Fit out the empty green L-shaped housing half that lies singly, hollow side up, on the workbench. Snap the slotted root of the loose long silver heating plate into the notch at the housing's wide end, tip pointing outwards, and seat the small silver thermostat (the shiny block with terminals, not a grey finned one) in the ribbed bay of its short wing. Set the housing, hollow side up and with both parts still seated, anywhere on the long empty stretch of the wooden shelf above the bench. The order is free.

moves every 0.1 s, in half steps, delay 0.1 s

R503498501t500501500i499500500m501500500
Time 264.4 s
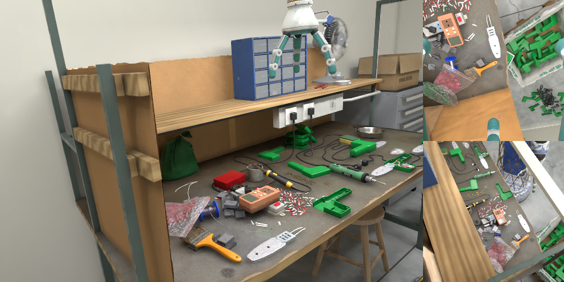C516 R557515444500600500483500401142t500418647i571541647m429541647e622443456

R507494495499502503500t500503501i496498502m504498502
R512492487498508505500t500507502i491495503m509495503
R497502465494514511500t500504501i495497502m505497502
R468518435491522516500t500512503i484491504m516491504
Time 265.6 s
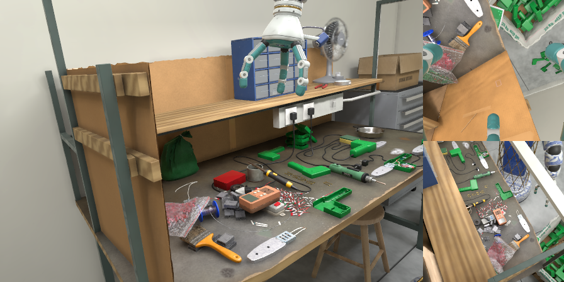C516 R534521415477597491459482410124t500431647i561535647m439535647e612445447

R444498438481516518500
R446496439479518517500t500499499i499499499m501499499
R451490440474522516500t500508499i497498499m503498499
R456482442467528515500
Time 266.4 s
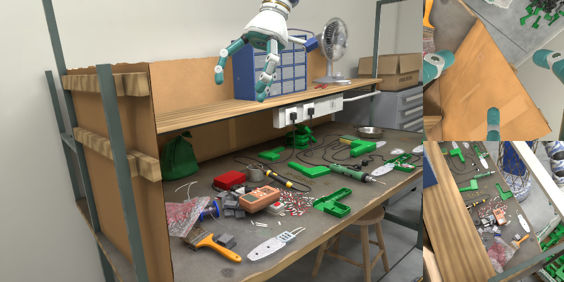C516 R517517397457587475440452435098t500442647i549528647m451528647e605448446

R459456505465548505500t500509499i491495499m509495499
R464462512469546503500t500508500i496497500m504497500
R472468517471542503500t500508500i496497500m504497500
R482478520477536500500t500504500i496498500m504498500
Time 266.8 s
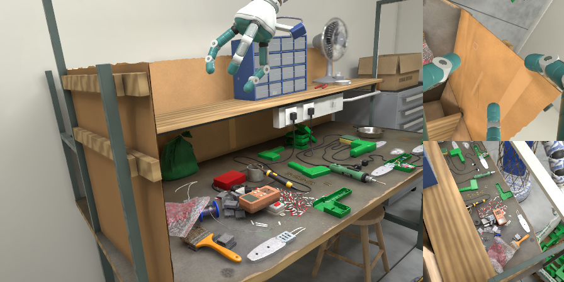C516 R509510397448581472428441464079t500452647i540523647m459523647e606448447

R490486523481532501500t500505500i496498500m504498500
R495492521485526499500t500506499i492496499m508496499
R499498520489518500500t500514497i483490496m517490496
R504500511494510500500t500501500i501500500m500500501
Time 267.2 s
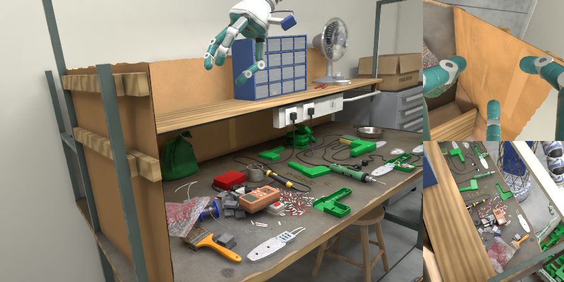C516 R507507401443578473423438484065t500459646i534520646m466520646e607449447

Ri505503501m495503501
hold
Rm496502500
R503498501
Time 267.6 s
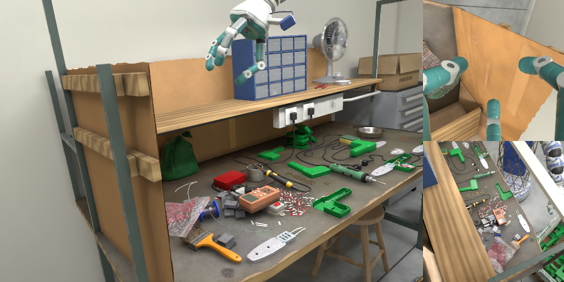C516 R507508402442577473423438487067t500459646i536521646m464521647e609451447

hold
hold
hold
R504498500
hold
R504496500
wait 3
R503500501
R503504501
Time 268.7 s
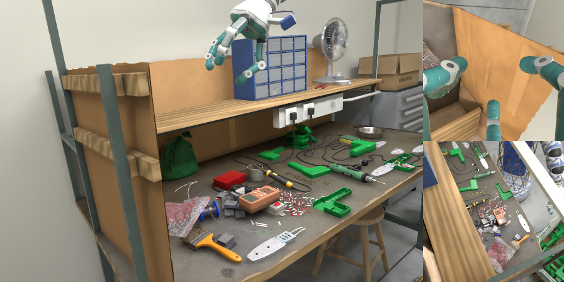C516 R507508401442577473423438487068t500458647i536521646m464521647e609451447

R503510501e498508501
R503518501e497516499
R504526500e500524500
R504536500e500536500
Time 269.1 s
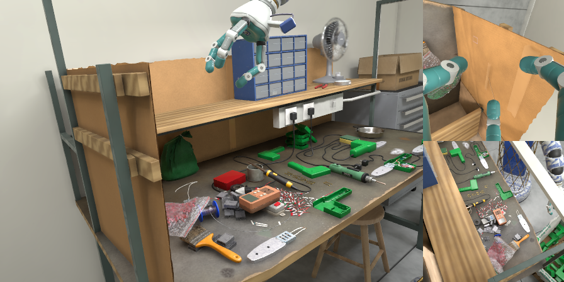C516 R507509401442577473423438487068t500458647i536521646m464521647e609453447

R504546500e500546500
R503552501e498554501
R503558501e498560501
R503564503e499564503
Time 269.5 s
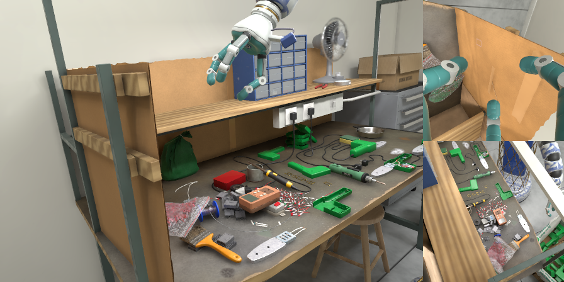C516 R507517401442577473423438487068t500458647i536521646m464521647e609460447

R503572503e498568501
R503562501e498560501
R503556501e498556501
R503554501e498556501
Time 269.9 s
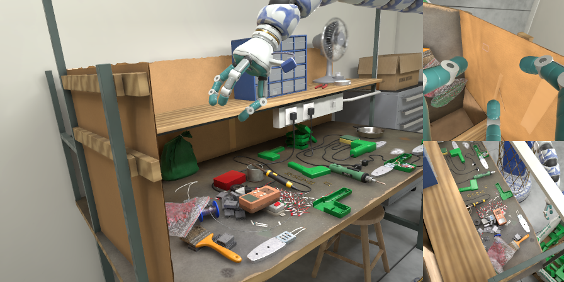C516 R507528402442577473423438487068t500458647i536521646m464521647e609470447

R503554501e498556501
R503558501e498560501
R503558501e498560501
R503560501e498560501
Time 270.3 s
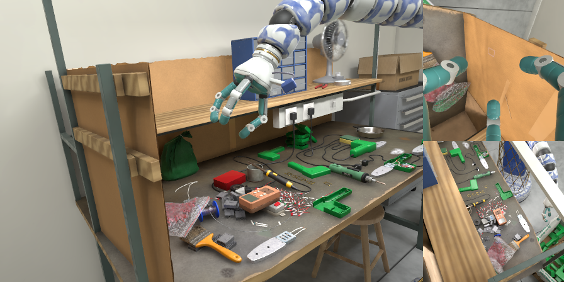C516 R507537402442577473423438487068t500458647i536521646m464521647e609480447

R503558501e498560501
R503558501e498560501
R503554501e498558501
R503556501e498558501
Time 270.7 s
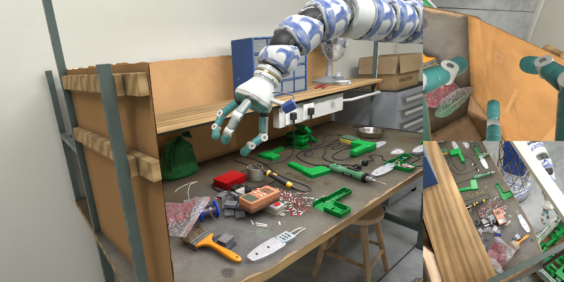C516 R507548402442577473423438487068t500458647i536521646m464521647e609490447

R503556501e498558501
R503560501e498560501
R503560501e498560501
R502556499e498558501
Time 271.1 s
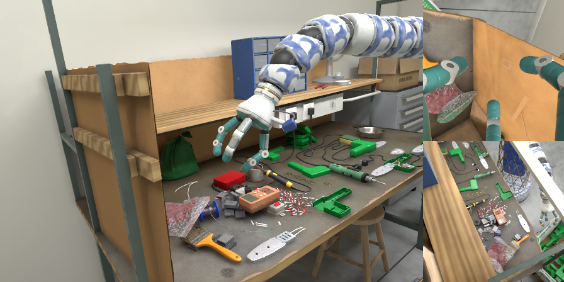C516 R507558402442577473423438487068t500458647i536521646m464521647e609500447

R502556499e498558501
R503556501e500558500
R504558500e500560500
R504558500e500560500
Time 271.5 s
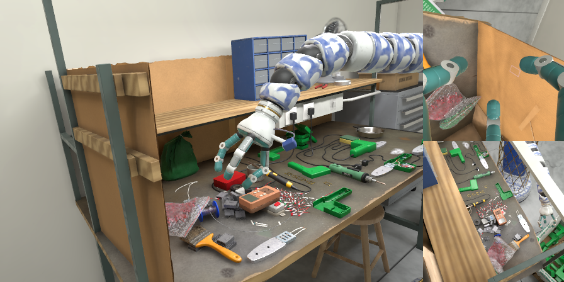C516 R507567402442577473423438487068t500458647i536521646m464521647e609510447

R503556501e498558501
R503558501e498558501
R503550501e499550503
R503552501e498554501
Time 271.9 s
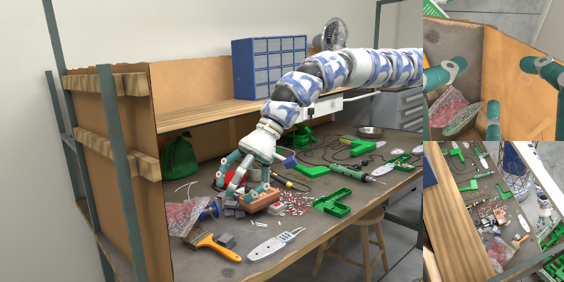C516 R507577402442577473423438487068t500458647i536521646m464521647e609520447

R503544501e499546498
R503548501e498552501
R502542499e498544501
R502548499e498548501
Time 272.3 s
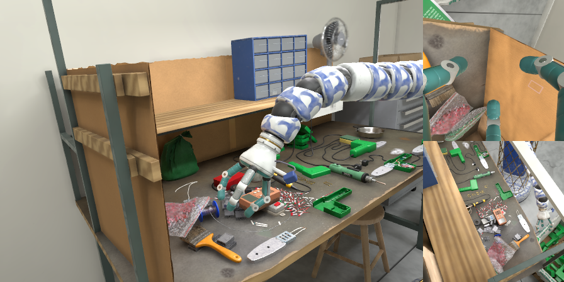C516 R507586402442577473423438487068t500458647i536521646m464521647e609528447

R503550501e500550500
R503556501e499556503
R503556501e499558503
R503556501e499558503
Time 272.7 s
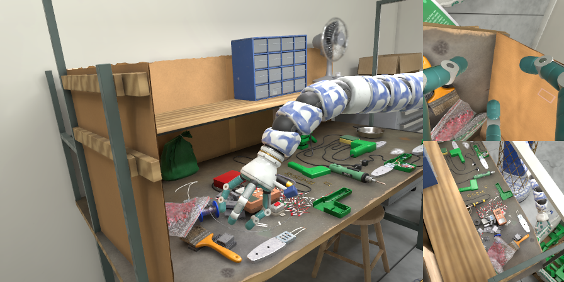C516 R507594402442577473423438487068t500458647i536521646m464521647e609537447

R503550501e499554503
R503542501e500548500
R503534501e499540498
R503526501e499528503
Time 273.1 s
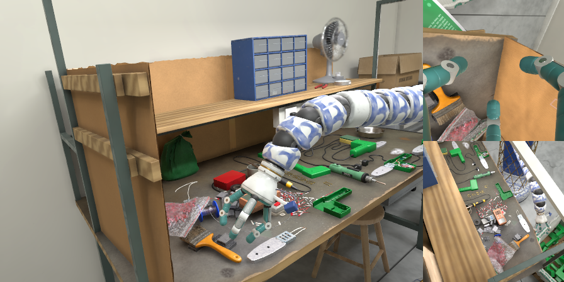C516 R507603402442577473423438487068t500458647i536521646m464521647e609546447

R502518499e497520499
hold
hold
R503500501
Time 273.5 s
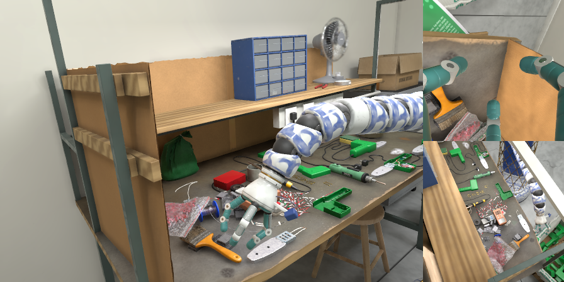C516 R507607401442577473423438487068t500458647i536521646m464521647e609550447

hold
hold
R493498522496506500500
R483496545492514501500
R472496577487524501500
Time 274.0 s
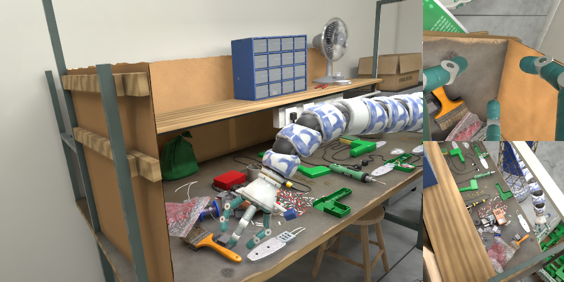C516 R507607403442577473423438489068t500458647i536521646m464521647e609550448

R462494601483532500500
R454494625477540500500
R449494640475544501500e488494563
R448496653473546502500
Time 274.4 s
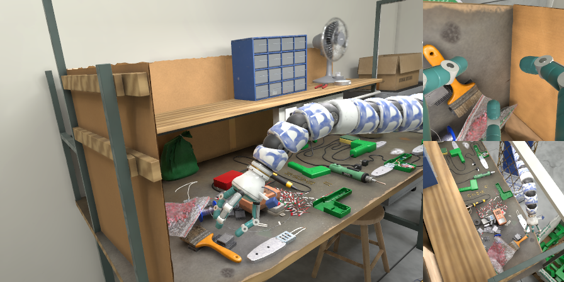C516 R500607420437574477422438510068t500458647i536521646m464521647e608552454

R449498657472546500500
R453504660472546500500
R455502659472544500500
R457502660472544500500
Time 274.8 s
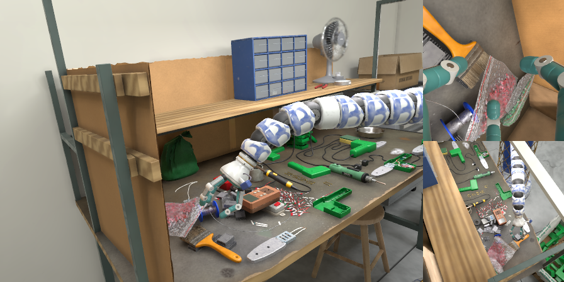C516 R491606446432571482429442540068t500458647i536521646m464521647e605550467

R461504659472542500500
R463506660472542500500
R465506659474542499500
R470508655474540499500
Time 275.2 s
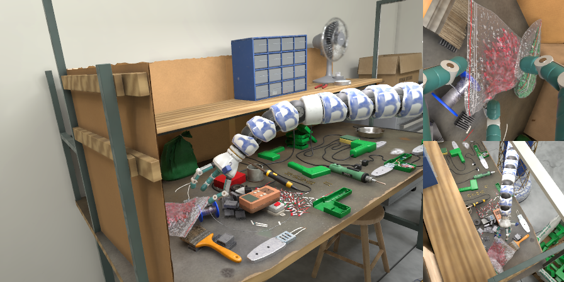C516 R484607473428569488442451565068t500458647i536521646m464521647e601548481

R474510648477536500500
R479508628479530502500
R484506609483526500500
R488504586487520501500e490522545
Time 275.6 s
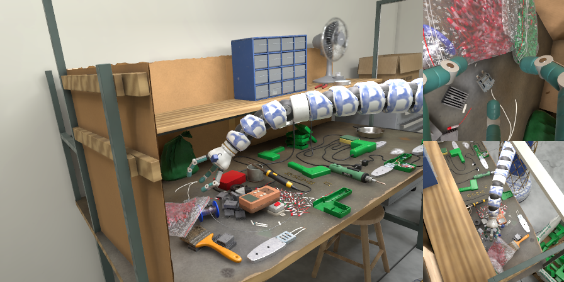C516 R479609497426567493457460581068t500458647i536521646m464521647e597547494

R493502565489516500500
R496502540
Re499530509
hold
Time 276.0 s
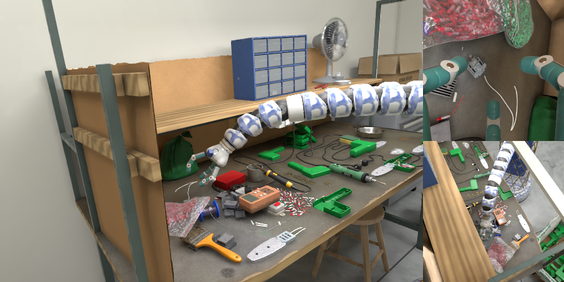C516 R478610507426567496464465587068t500458647i536521646m464521647e595549501

hold
hold
hold
R491510499
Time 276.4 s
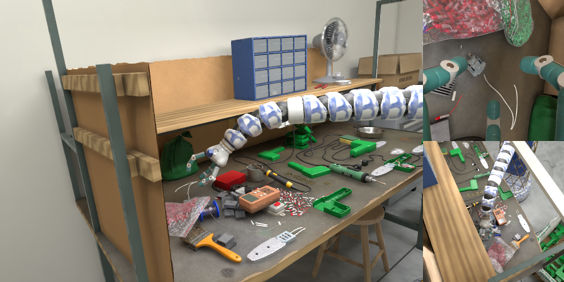C516 R478610508426567496464465587068t500458647i536521646m464521647e596552501

R478524500500498500500
R467542502501496502500
R458552503501494502500
R459556505
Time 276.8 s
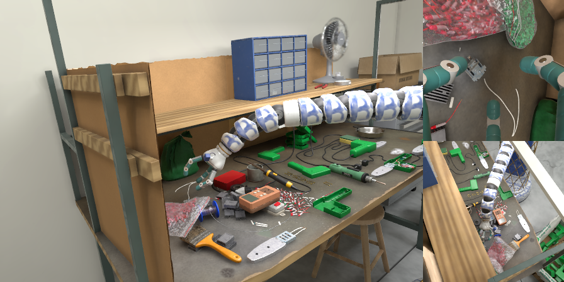C516 R474615508426567495463465586068t500458647i536521646m464521647e592554503

R461556504
R465556503498496501500t500501500i499499500m501500500
R470552501498494501500
R475548501
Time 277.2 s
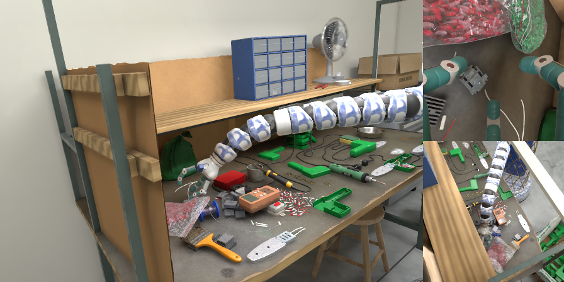C516 R467624508426567494461465585067t500459647i536521646m464521647e585561508

R481542501
R485536499
R491526499t500501500i498499500m502499500
R497516499t500505499i494496499m506496499
